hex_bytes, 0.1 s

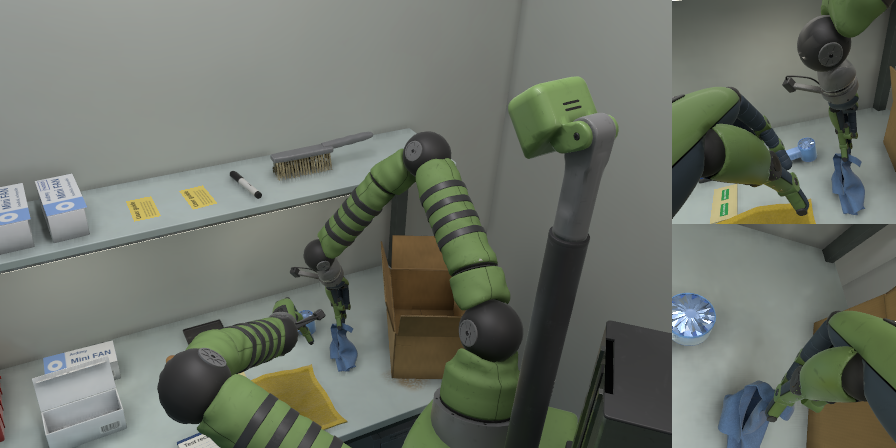R 25 1183 1396, 13 95 -30, 37 23 90, 0, tips 16 35 146, 15 49 145, 6 36 68. L -61 1043 1199, 33 85 41, 42 26 -87, 15, tips 17 -18 147, 15 -62 144, 6 -35 80. Camera 1283, 1 53 85, 100 -1 0

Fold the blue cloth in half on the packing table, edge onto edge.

7B47D37917D88368A9FFF8008008008008008008008008007EC7BE8BD7F084783EE39800800800800800800800800800
